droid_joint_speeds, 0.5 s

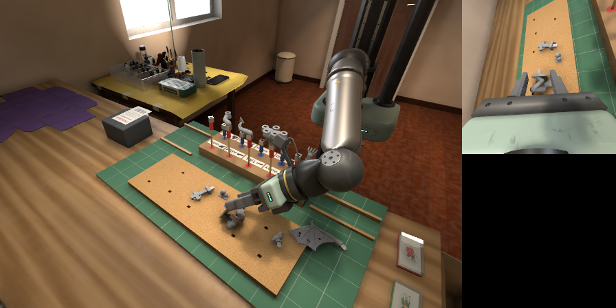R joints -3 70 20 38 -75 78 -50, 813 -51 78, 27 -76 -60, -92 -1 -40, 46. Torso joints 449. Base. Camera 1122 138 491, -66 -44 -61, -56 83 0

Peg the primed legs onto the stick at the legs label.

[0.02, 0.04, -0.01, -0.03, 0.00, -0.04, -0.01, 0.59, 0.000, 0.000, 0.000, 0.000]
